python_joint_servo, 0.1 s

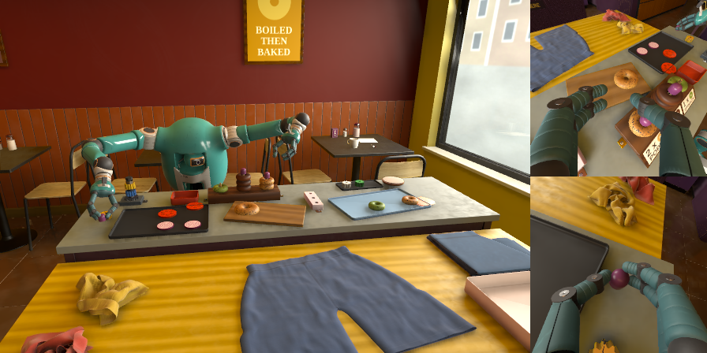R joints 104 69 -72 79 -113 44 -73, 778 -266 924, 75 14 -64, 38 -89 25, 17, tips 0 -18 145, 12 13 145, -12 20 146. L joints -18 101 60 85 -44 62 -133, 540 455 1079, 63 -53 -57, -64 -77 0, 32, tips 0 25 146, 12 -24 146, -12 -24 147. Torso joints 371. Base. Camera 2066 269 1514, -94 7 -33, 8 100 0
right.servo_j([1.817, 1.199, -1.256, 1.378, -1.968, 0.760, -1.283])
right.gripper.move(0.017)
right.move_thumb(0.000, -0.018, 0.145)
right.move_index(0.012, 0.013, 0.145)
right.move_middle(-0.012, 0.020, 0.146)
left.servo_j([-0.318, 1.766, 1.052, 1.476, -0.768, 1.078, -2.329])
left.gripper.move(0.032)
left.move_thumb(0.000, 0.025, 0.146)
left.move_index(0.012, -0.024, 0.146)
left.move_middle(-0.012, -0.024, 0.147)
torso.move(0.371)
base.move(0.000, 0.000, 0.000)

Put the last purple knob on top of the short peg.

right.servo_j([1.838, 1.213, -1.244, 1.513, -1.999, 0.808, -1.222])
right.gripper.move(0.002)
right.move_thumb(0.000, -0.011, 0.142)
right.move_index(0.012, 0.012, 0.144)
right.move_middle(-0.012, 0.010, 0.144)
